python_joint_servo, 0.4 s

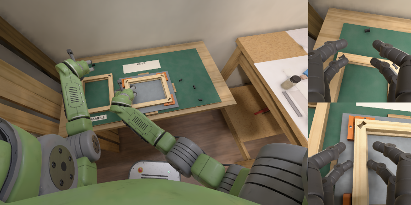R joints -53 -6 56 42 -17 -70 152, 527 185 54, 72 12 -68, 28 -95 13, 44, tips 18 -30 147, 18 30 147, -18 21 147, -18 -21 147. L joints 23 -28 87 41 163 62 -106, 611 425 144, 67 29 -68, 40 -92 0, 41, tips 18 29 146, 18 -28 147, -18 -28 147, -18 29 147. Torso joints 793. Base. Head 3 62. Camera 97 6 741, 47 2 -88, 5 -100 0
right.servo_j([-0.926, -0.112, 0.980, 0.740, -0.289, -1.220, 2.659])
right.gripper.move(0.044)
right.move_thumb(0.018, -0.030, 0.147)
right.move_index(0.018, 0.030, 0.147)
right.move_middle(-0.018, 0.021, 0.147)
right.move_ring(-0.018, -0.021, 0.147)
left.servo_j([0.401, -0.486, 1.525, 0.715, 2.841, 1.088, -1.858])
left.gripper.move(0.041)
left.move_thumb(0.018, 0.029, 0.146)
left.move_index(0.018, -0.028, 0.147)
left.move_middle(-0.018, -0.028, 0.147)
left.move_ring(-0.018, 0.029, 0.147)
torso.move(0.793)
base.move(0.000, 0.000, 0.000)
head.move(0.053, 1.081)

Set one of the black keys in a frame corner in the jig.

right.servo_j([-0.874, -0.234, 1.145, 0.834, -0.180, -1.320, 2.562])
right.move_middle(-0.018, 0.030, 0.147)
right.move_ring(-0.018, -0.030, 0.146)
left.servo_j([0.378, -0.355, 1.432, 0.668, 2.798, 1.082, -1.796])
left.gripper.move(0.042)
left.move_index(0.018, -0.029, 0.147)
left.move_middle(-0.018, -0.029, 0.147)
torso.move(0.788)
